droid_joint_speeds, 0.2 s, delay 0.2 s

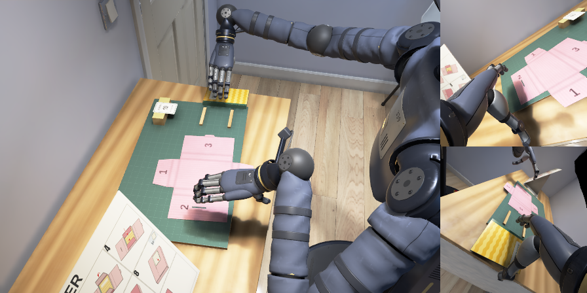R joints 59 36 -36 49 94 -102 -94, 585 -306 59, -2 13 -99, -18 97 14, 96, tips 15 -22 117, 21 116 118, 4 117 120, -13 117 115, -28 113 96. L joints 33 39 -50 142 12 -106 73, 427 144 95, 16 -7 -99, -97 -19 -14, 96, tips 15 36 106, 21 -130 107, 4 -130 108, -13 -131 104, -31 -125 83. Torso joints 688. Base. Camera 269 675 872, 22 -64 -73, -95 -32 -1

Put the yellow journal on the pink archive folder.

[-0.08, -0.06, -0.01, -0.10, -0.05, 0.10, -0.12, 0.00, 0.000, 0.000, 0.000, 0.000, 0.000, 0.000, 0.000, 0.000, 0.000, 0.000, 0.000, 0.000, 0.000, 0.000, 0.000, 0.00, 0.00, 0.00, 0.01, 0.00, 0.00, 0.00, 0.00, 0.000, 0.000, 0.000, 0.000, 0.000, 0.000, 0.000, 0.000, 0.000, 0.000, 0.000, 0.000, 0.000, 0.000, 0.000, 0.000, 0.000, 0.000, 0.00]
